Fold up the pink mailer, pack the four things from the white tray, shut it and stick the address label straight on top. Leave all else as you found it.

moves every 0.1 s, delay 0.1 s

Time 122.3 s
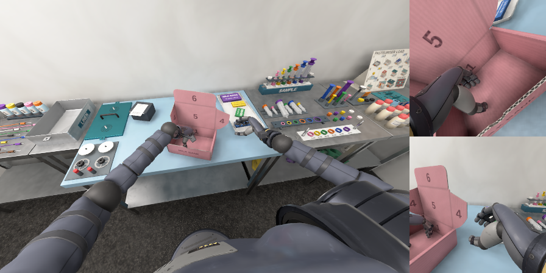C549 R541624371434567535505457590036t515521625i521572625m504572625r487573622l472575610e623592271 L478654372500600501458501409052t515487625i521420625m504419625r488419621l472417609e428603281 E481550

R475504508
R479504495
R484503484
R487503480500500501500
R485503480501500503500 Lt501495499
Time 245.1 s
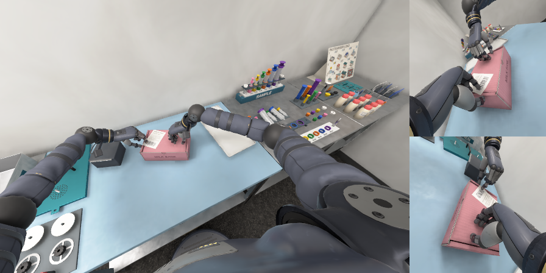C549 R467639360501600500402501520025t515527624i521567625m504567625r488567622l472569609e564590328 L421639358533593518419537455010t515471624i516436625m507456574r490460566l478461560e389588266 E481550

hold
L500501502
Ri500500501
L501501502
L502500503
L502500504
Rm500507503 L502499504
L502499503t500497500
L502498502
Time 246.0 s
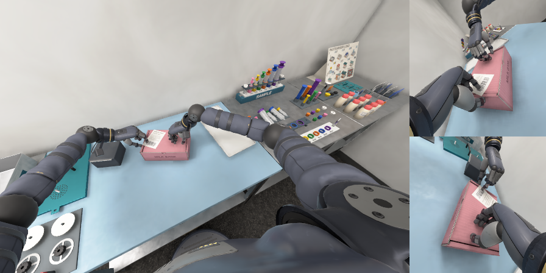C549 R467639360501600500402501520025t515527624i521567626m504567625r488567622l472569609e564590328 L422639359533593518419537455012t515473625i516436625m507456574r490460566l478461560e389587266 E481550

L501498502
L501498502t501494499
L502499502
L502500502t502495499
L501501502
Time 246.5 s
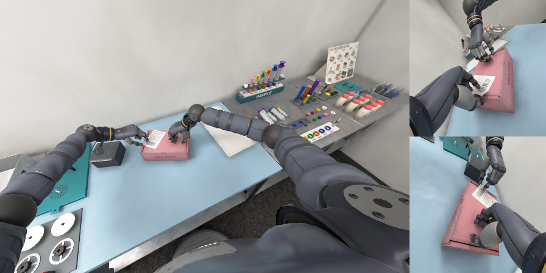C549 R467639360501600500402501520025t515527624i521567626m504567625r488567622l472569609e564590328 L423637359533593518419537455010t514471625i516436625m507456574r490460566l478461560e389587266 E481550

hold
Lt502496499
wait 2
Ri500501500 L501500501
L501498500
Rm500508503 L501497500
L502498501
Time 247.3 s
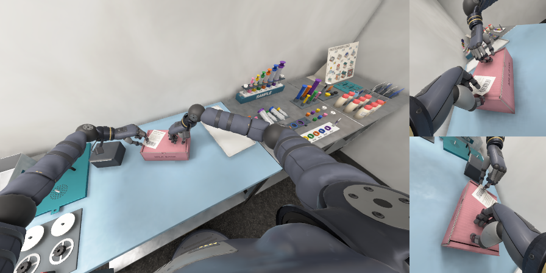C550 R467639360501600500402501520025t515527624i521567625m504567625r488567622l472569609e564590328 L423637359532593518419537455010t514471624i516436625m507456574r490460566l478461560e389587266 E481550

L503500502t501499500
L504501502t499502500
L503502502t499503500
Lt499502500
hold
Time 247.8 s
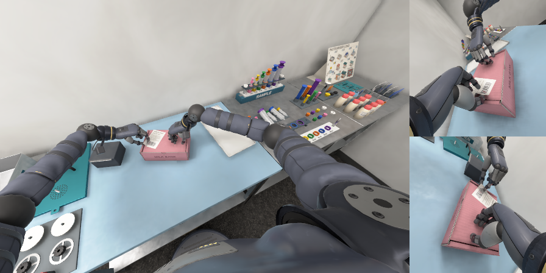C549 R467639360501600500402501520025t515527624i521567625m504567625r488567622l472569609e564590328 L425636359533593518419537455009t515470624i516436625m507456574r490460566l478461560e388587266 E481550

Ri500499500
Rm499507503
hold
L499501502
hold
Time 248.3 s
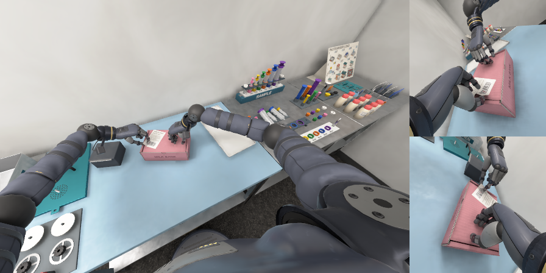C549 R467639360501600500402501520025t515527624i521567625m504567625r488567622l472569609e564590328 L425636359533593518419537455009t515471624i516436625m507456574r490460566l478461560e389587266 E481550

hold
R502509500 L500502502500501500500
R502504500 L500502502499502501500t500496500i500504500
R501498500 L501501502498503502500
R495493498 L502501502498504504500i500504500
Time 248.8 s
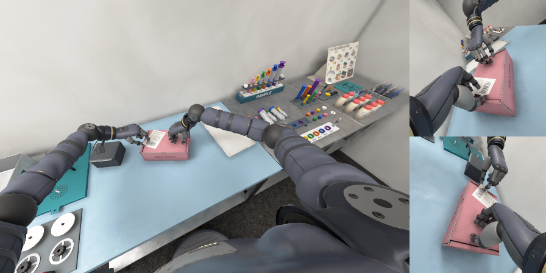C549 R467639360501600500402501520025t515527624i521567625m504567625r488567622l472569609e564590328 L425636359533593517418537456009t515471624i516436625m507456574r490460566l478461560e389587267 E481550

R488489495 L502501501499505505500t500497500i500504500
R481490490m501497498e486494505 L502501500498506505500t500497500i501504500
R478496487m501494497 L502501500498506505500i501504500
R481503490 L503501501498506505500t500497500i501504500
R487508494m500497499 L503501501498506505500t500497500i500504500
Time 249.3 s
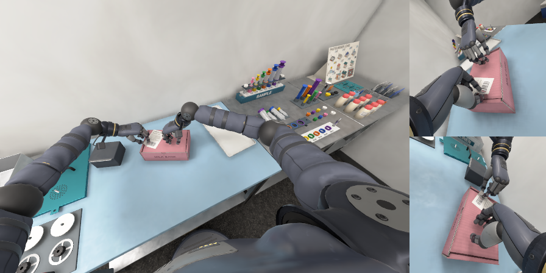C550 R461635356503600499402503520026t515527624i521566625m504570626r488567622l472569609e559587329 L426637359526596511412528463000t515465624i516443625m507456574r490460566l478461560e392584271 E481550

R494510498 L503500501498505504500t500497500i500504500
R498509500m500499500 L502501500498504503500t500497501i500504500
R500508500 L501502500499502502500t500496500i500500499
R500508500 L501502500t500498500i500500499
R501509500i500501500 Lt501492497i502510497m500500499r500500499l501500499
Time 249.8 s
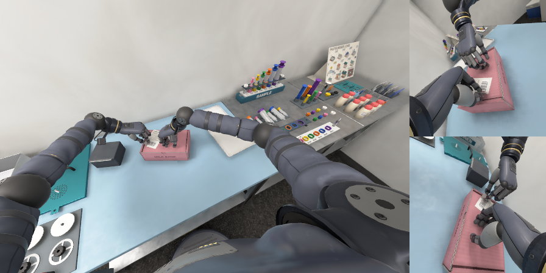C550 R457638355503600500402503520024t515527624i521566625m504567625r488567622l472569609e555590328 L426637359520598506407521470000t515462625i516446626m507456574r490460566l478461560e395581276 E481550

R502510500 L500502501t501485494i503519493m500500497r500500497l501500497
R502510500i500503501
Rm500502501 Lt502485494i501517493m500500497r500500497
Ri500504501 Lt503485494m500500497r500500497l501499497
Rm500503501 Lt503489496i497511495m500500497
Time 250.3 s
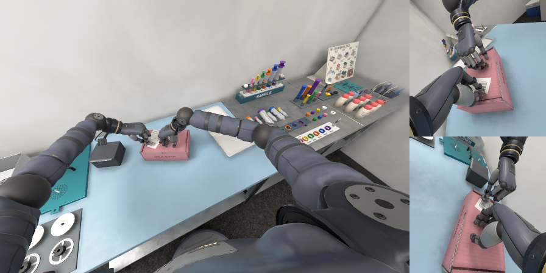C549 R456639355501600500402501520023t515527624i521565625m504565624r488567622l472569609e555590328 L426637359520598506407521469000t514459623i522451625m507456571r490460563l479461557e395581276 E481550

Rm500503502 Lt507486495i501513495m500500497r500500497
Ri500505502 Lt508482493i503515493m500500497r500499497l500500498
Rm500503502 L499498504t509479491i503517492m500500497l500500498
Rt501500501i501506502m500504502 L500496505t509478490i503518491m500500497r500499498l500500498
L500494506m500500497r500499498l500499498
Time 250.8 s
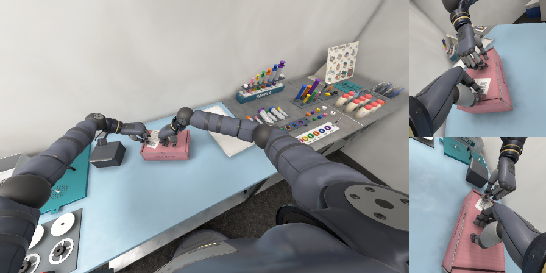C549 R456639355501600500402501520023t515527624i521565625m504566625r488567622l472569609e555590329 L426637359520598506407521469000t512460624i517452625m507456566r490460559l479460553e395581276 E481550

Ri501506501m500504502 L500493507i503517492m500499498
Ri501507501 L500493507
Rt499499499 L501493506t510478491m500499499r499499499l500499499
L501492506
Rm500504502 L501492506t510477490r499498499
